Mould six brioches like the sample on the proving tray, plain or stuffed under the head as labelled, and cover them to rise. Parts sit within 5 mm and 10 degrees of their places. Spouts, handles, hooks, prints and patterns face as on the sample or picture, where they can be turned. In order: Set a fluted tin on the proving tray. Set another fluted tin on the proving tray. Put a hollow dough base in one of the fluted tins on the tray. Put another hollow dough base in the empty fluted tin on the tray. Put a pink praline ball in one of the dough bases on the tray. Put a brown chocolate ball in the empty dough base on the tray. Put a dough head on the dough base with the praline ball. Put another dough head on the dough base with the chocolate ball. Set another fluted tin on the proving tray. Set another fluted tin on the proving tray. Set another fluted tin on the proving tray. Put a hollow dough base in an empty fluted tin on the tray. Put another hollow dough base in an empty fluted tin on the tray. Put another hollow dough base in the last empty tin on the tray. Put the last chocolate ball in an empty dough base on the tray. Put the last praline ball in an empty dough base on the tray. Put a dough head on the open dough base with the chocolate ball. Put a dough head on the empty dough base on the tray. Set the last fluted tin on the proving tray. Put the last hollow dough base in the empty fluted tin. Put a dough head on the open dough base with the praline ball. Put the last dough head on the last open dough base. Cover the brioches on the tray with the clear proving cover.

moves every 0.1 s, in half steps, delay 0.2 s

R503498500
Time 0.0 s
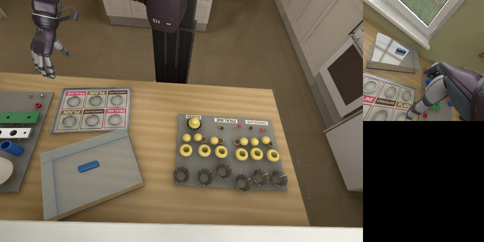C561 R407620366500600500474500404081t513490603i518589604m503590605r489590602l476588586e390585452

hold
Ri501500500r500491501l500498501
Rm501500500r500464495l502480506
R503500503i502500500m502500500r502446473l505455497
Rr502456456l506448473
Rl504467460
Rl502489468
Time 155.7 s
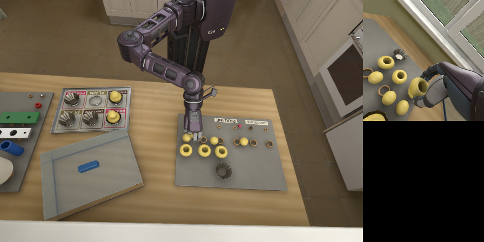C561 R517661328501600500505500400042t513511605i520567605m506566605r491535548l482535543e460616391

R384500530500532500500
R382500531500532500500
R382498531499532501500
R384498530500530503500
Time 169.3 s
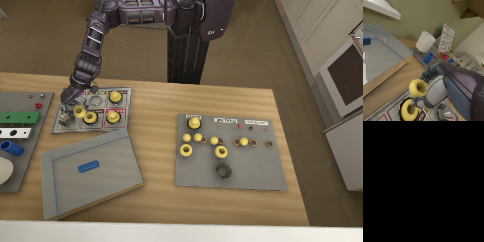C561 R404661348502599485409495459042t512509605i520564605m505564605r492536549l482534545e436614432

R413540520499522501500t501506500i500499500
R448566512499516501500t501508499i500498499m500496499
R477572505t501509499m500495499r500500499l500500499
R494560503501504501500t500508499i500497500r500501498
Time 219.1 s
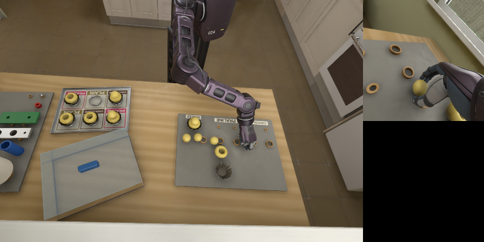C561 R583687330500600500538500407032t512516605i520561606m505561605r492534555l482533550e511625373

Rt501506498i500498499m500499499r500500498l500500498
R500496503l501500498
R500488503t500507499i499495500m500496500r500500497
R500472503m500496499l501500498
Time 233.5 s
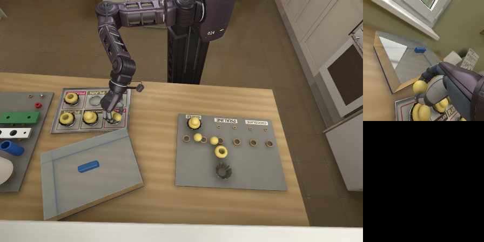C561 R441664344501599488433492426027t512519604i520558605m506558605r492535550l482534545e436616432

R388498517499536501500
R387500518499536501500
R387500518500536503500
R388500517500534503500
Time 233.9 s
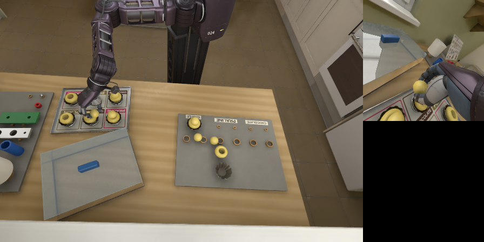C561 R418663347499599488417492444027t513519604i520558605m506558605r492535550l482534545e436615434

R389500516499534501500
R401512516499530501500
R418532513501526501500
R448544506501516501500
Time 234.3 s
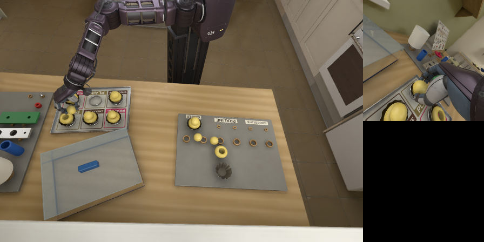C561 R395664351496599489407492465027t513519604i520558605m506558605r492535550l482534545e437615429

R477546503
R496534501
R503516500t500505500m499497500
Ri499498500m499498500
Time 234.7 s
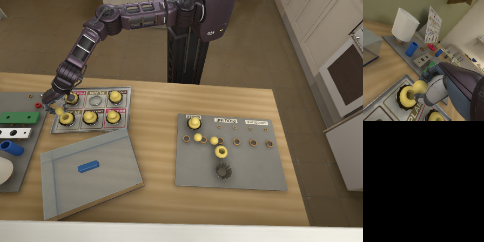C561 R385672352494599490404492474027t513519604i520558605m506558605r492535550l482534545e438617424

Rl500500501
Re499516504
Rt499504499r500500501
Re499518504
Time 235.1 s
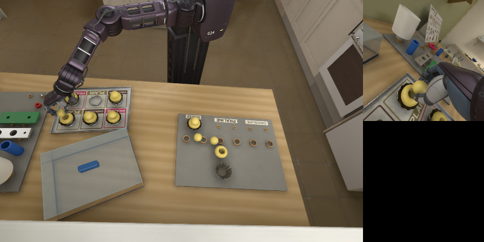C561 R385674352494599490404492474027t513519605i520559606m505558605r492535550l482534545e438617424

Rt499503499
Rr500500501l500499501
Rt500505499
R506498500
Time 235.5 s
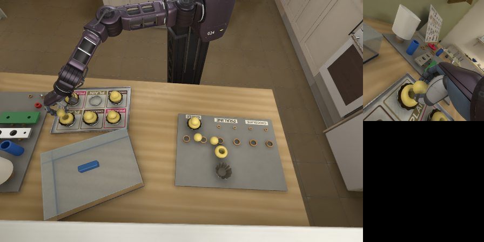C561 R385674352494599490404492474027t512518605i520558606m505558605r492535551l482534546e438617424

hold
Rr500500499l500501499
hold
hold
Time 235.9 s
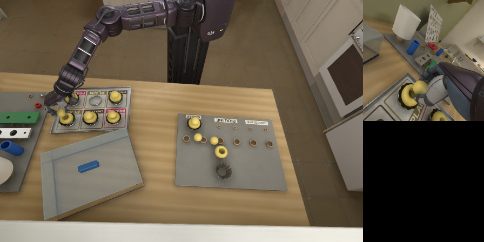C561 R386674352494599490404492474027t511518604i520558606m505558605r492535551l482534546e438617424

R501514499
R500526497
R500530497
R503524500
hold
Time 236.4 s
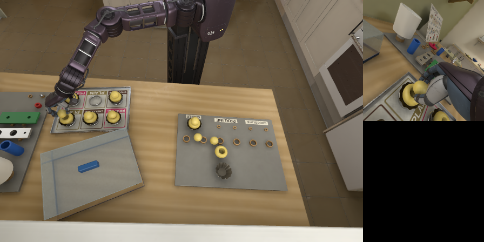C561 R385677351494599490404492474027t511518604i520558606m505558605r492535551l482534546e439618422

R504504501
hold
hold
hold
